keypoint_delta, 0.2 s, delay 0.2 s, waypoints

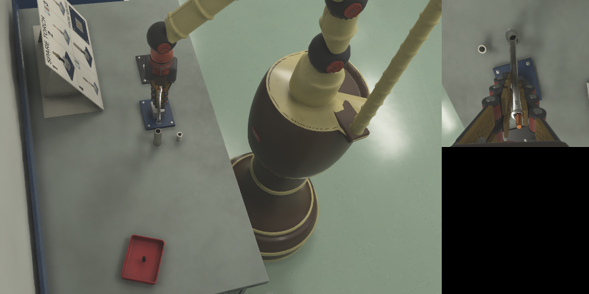R -9 1280 967, 1 100 0, -100 1 -3, 11. Base. Camera 1432, 12 84 53, 99 -14 0

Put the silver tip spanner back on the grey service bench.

R506501476489500498511500498 B500500500
